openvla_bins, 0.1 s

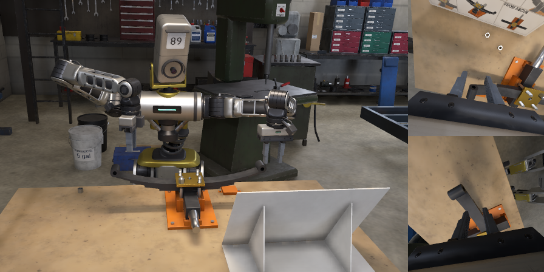R -254 37 1347, -4 94 33, 13 -32 94, 30. L 232 80 1302, -4 94 33, -98 3 -18, 40. Base. Camera 720, 3 -94 -33

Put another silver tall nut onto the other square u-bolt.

128 128 128 128 128 128 70 127 140 124 129 99 118 84 128 128 128
